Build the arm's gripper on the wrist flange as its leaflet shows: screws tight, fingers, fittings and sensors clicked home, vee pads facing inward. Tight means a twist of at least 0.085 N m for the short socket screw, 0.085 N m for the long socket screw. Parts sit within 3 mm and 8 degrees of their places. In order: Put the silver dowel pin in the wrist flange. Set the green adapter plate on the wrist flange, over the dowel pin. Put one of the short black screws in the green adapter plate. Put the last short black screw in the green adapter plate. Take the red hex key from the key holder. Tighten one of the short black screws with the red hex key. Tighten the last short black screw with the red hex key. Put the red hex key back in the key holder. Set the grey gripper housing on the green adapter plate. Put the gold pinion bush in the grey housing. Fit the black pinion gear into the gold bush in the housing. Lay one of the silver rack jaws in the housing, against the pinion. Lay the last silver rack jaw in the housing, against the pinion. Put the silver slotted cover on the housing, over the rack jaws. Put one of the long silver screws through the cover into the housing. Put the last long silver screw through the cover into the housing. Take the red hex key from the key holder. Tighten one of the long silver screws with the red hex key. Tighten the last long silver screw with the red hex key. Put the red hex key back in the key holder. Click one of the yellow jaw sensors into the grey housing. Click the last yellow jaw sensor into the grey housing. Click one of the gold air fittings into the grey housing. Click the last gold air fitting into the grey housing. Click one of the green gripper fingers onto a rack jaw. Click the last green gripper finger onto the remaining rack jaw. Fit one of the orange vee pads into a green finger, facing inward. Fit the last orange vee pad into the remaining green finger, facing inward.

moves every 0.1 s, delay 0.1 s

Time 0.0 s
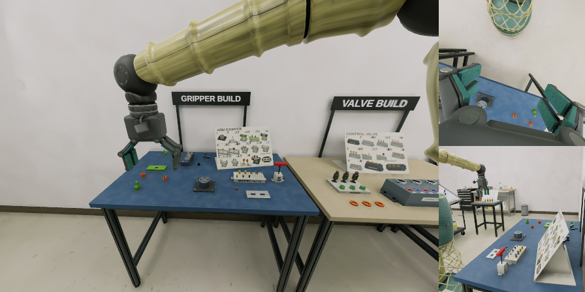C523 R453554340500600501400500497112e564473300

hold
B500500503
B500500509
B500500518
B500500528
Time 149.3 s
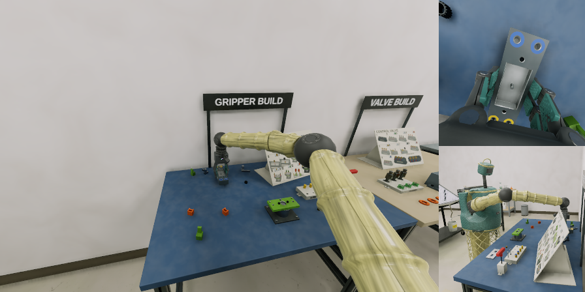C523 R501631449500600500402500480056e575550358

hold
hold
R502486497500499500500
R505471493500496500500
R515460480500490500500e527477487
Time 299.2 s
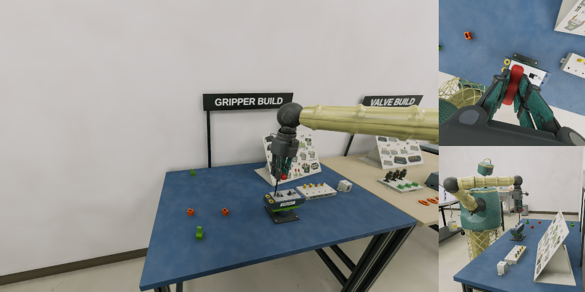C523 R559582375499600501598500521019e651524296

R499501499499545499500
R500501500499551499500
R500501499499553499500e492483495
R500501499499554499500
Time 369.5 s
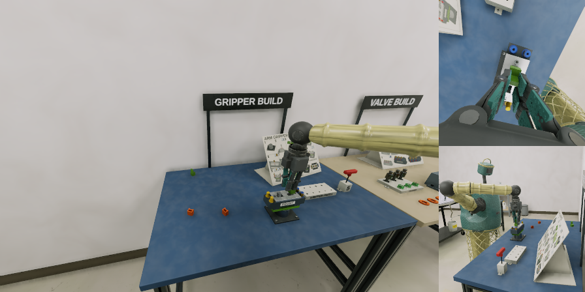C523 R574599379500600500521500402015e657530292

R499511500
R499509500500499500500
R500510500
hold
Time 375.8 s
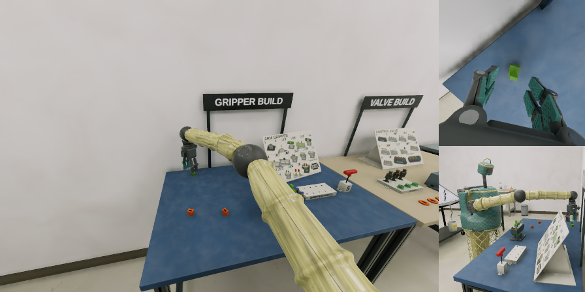C523 R452625454500600500576500435062e525560358

R500511499
R499506500
hold
hold
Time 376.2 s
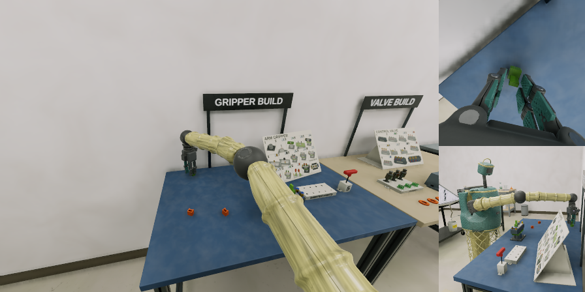C523 R452630454500600500575500434032e525563359

R500499500500500500468
hold
hold
hold
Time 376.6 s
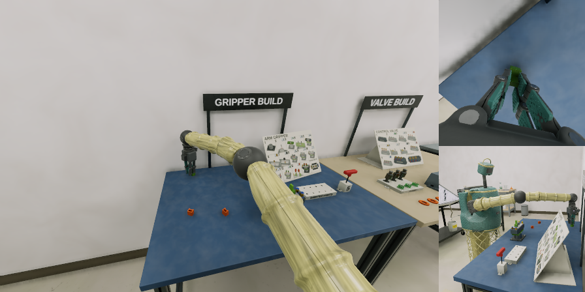C523 R452630454500600500575500434015e525563359

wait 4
R501500499
hold
R501500500
R501500501
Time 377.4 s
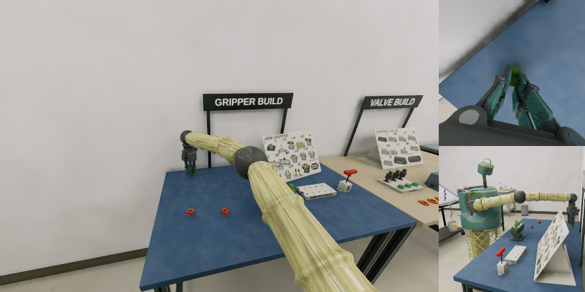C523 R453630454500600500575500434015e526562359

hold
R500498500
R501487499500501500500
R505473497500504500500
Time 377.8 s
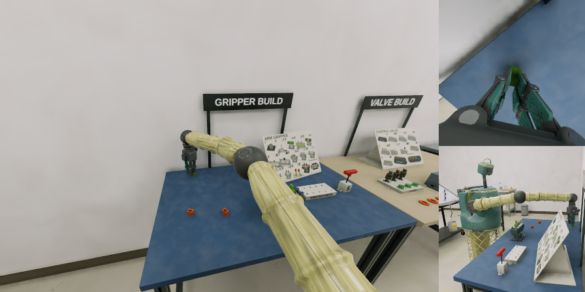C523 R453629454500600500575500434015e526562359

R515461490500514500500e526472499
R526457482500524500500
R538463477499533500500
R545471472499540500500
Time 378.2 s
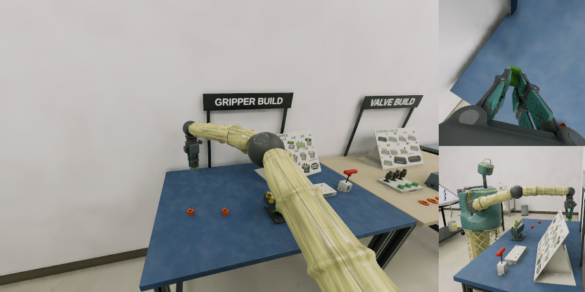C523 R463611447500600501549501413015e543544357

R548480470499543500500e560459486
R550485469499544500500
R551488469498546500500
R551489468498546500500e549464475
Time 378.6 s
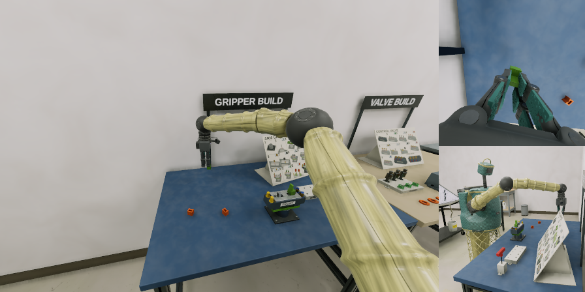C523 R482604435500600501492501400015e562530351

R551489468499546500500e547467473
R551490468499546500500e542466469
R551490468499546500500e538467466
R551489468499547500500e535468464
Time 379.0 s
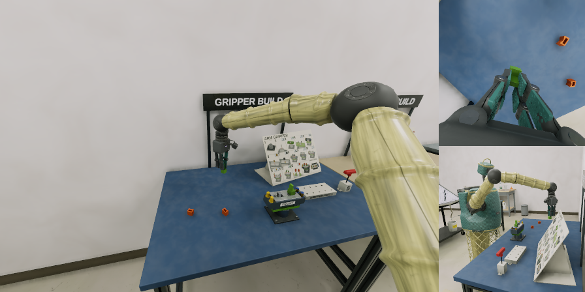C523 R507599420499600501424500436015e587510335

R551489468498546499500e531469463
R551490468498546499500e527469461
R550490468499546499500e525470459
R550489468499546499500e523471457
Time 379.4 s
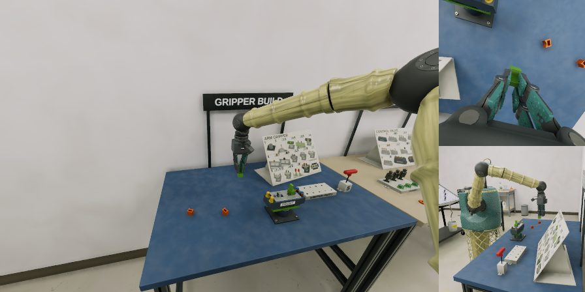C523 R529595405500600501400500500015e601497317

R550489468499546500500e519472455
R550490468499546500500e515474454
R551491468499546499500e511475454
R550492468499546499500e507476455
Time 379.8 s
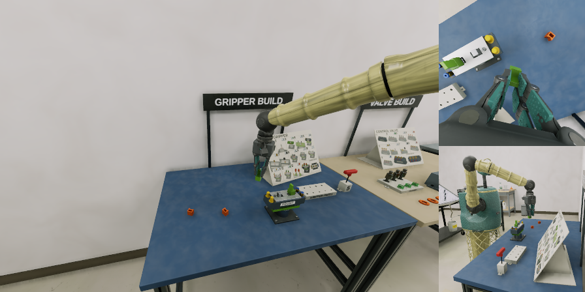C523 R549591393499600501419499558015e607488302

R549495469499544499500e504478458
R544499472499540499500e500481463
R532505480499530499500e497487477
R519510488499518499500e496494490
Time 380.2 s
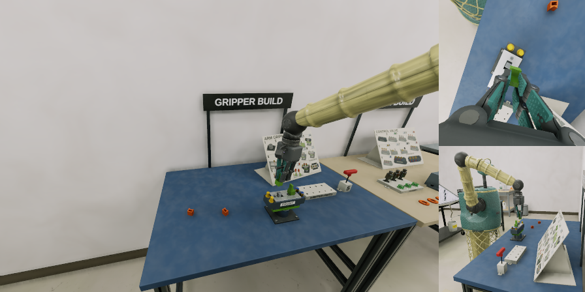C523 R569590381499600501468499595015e610478283

R509511496499508499500e496498499
R503508499e498500502
Re499500502
hold
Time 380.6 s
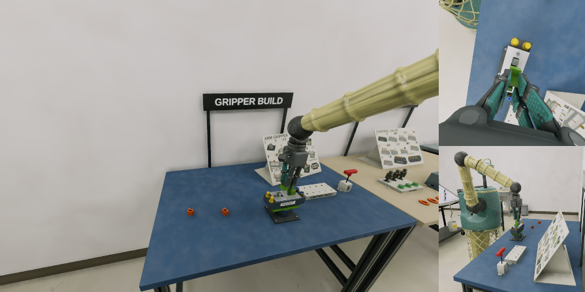C523 R572594379500600500479500598015e609477281

hold
R499500500
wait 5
R493500498
R487502496501501499500
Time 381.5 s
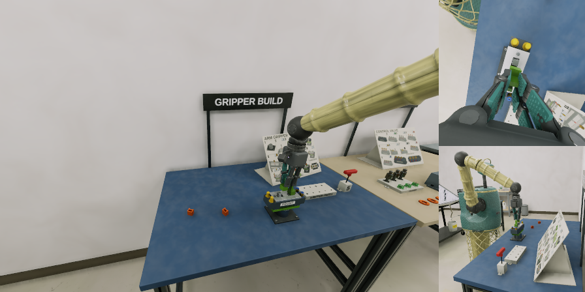C523 R572594379500600500479500598015e608477282

R489504497
R493505498
R498505499
R500505499e504503503
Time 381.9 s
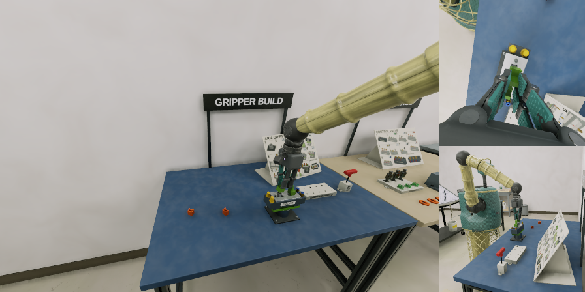C523 R568596377501600500479500598015e605475282

R499504499
R499504500
R499504501
R499504500
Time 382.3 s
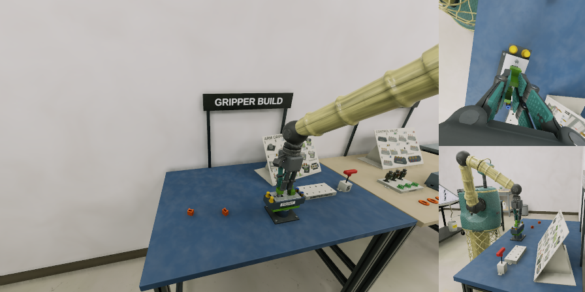C523 R568599377501600500479500598015e606476284

hold
hold
hold
hold
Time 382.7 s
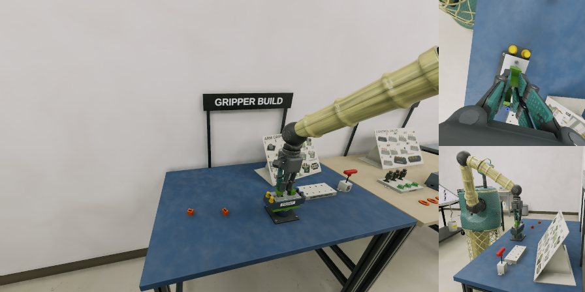C523 R568599377501600501479500598015e605476284

R500506500
R500511500
R500511500
R500507500
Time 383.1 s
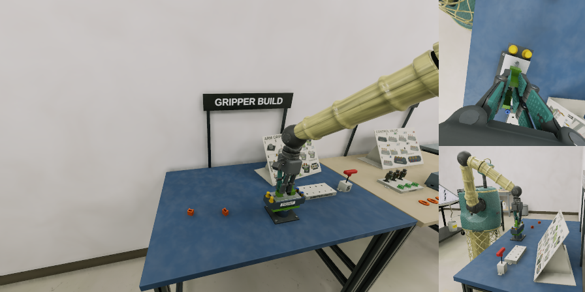C523 R568602377500600500479500598015e605477285

R500507500
hold
hold
R499502500
R499498500
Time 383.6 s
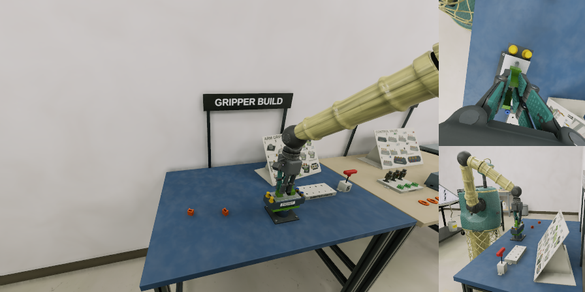C523 R568602378500600501479499598015e605477286

R499497500
hold
R500498500
hold
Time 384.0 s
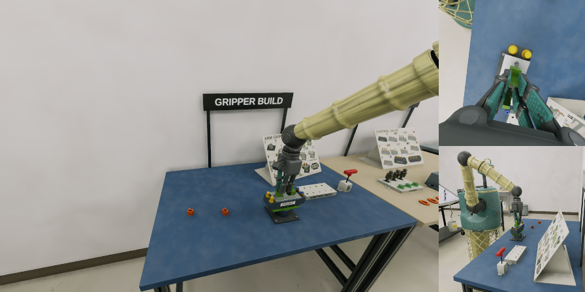C523 R568602377500600501479500598015e605477285

hold
R500498499500500500511
hold
hold
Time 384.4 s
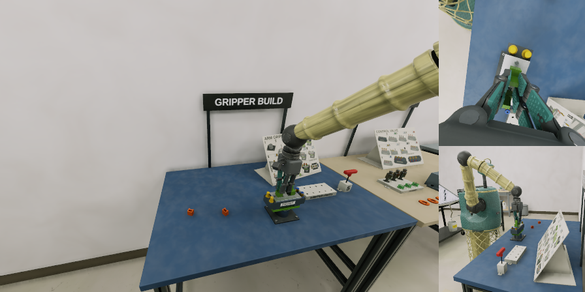C523 R568602377500600501479499598020e605477285

hold
hold
hold
R499499500
hold
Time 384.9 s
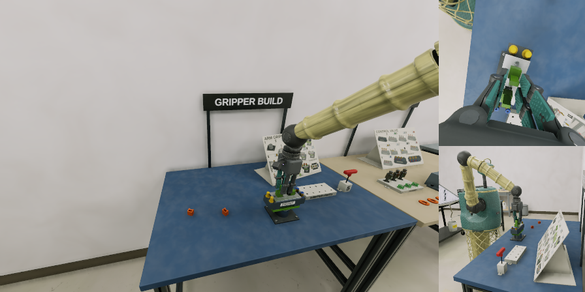C523 R568601377500600500479500598026e605477285

hold
R500488500e505500495
R497476500e504498489
R486472500500497500500
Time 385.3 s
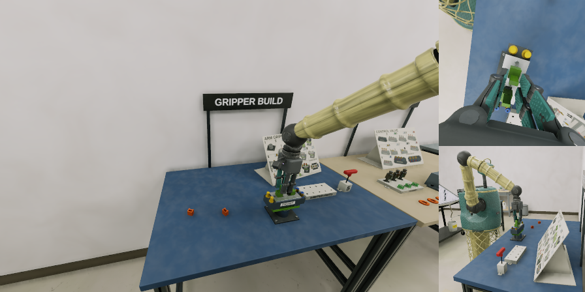C523 R568598377500600501479500598026e606476282

R471475500500493500536
R455488501499489500500e484496508
R446503500499486500500e479500520
R442513501500485500500e475501525
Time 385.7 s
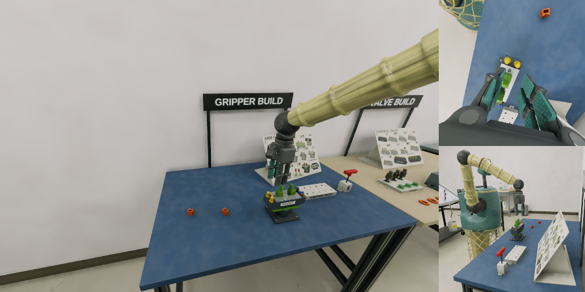C523 R556589378500600500470500595047e602474283

R441517500500486500500e474503527
R442520500500486501500e472506529
R444525500500486501500e471508531
R448531501500487501500e470511532
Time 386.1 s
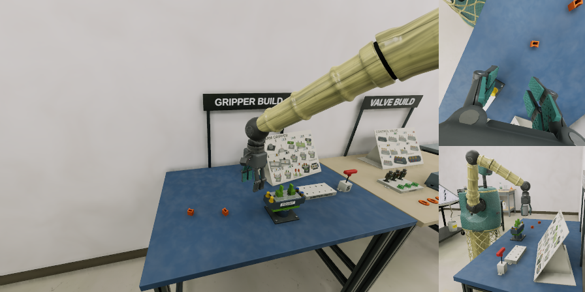C523 R531596378501600500450500586062e589475295

R453537501500488501500e470513533
R464542500500491501500e473515532
R474544499501494501500e476516529
R486537500501497501500
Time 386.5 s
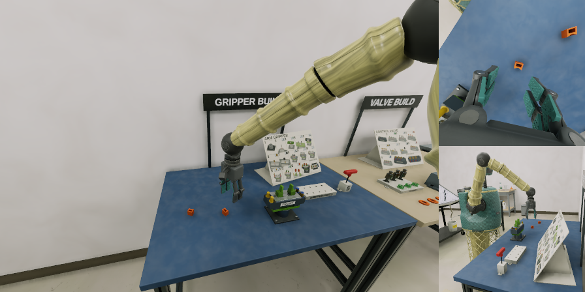C523 R509614378501600500435501576062e572482312

R494528500
R499517500
R501509499
R500504499
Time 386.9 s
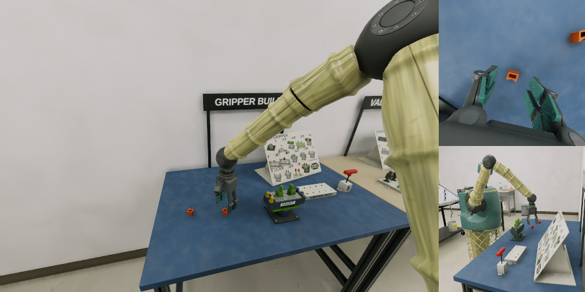C523 R507625378500600500433500574062e569485316

hold
R500500500500499500500
R501500500
hold
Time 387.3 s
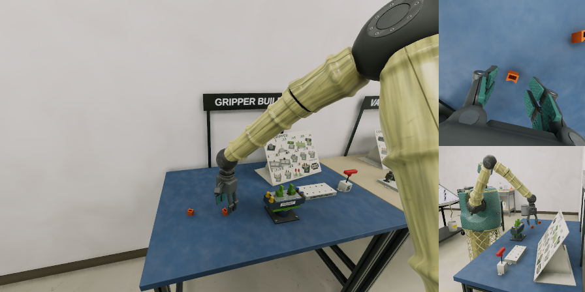C523 R507626378500600500433500574062e569485316

hold
hold
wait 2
R498511499500501500478
R497521497500502500500e491508511
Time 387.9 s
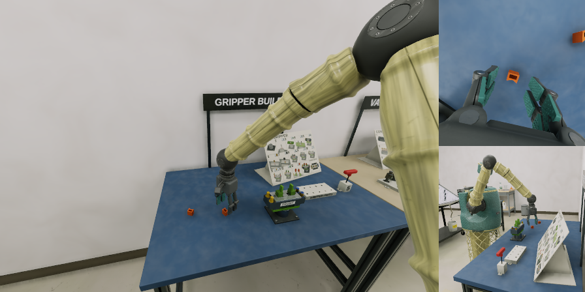C523 R507626378500600500433500574062e569485316

R497519498
R499510500500500500500
hold
hold
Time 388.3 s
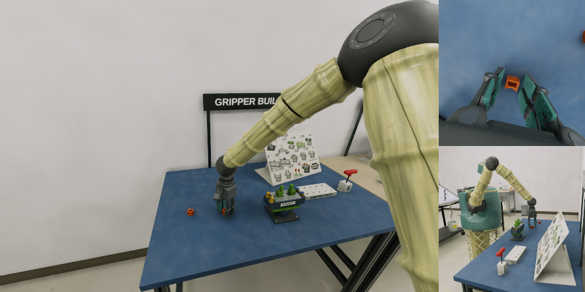C523 R506633377500600500434500575040e565488320

R499500500500500500460
hold
hold
hold
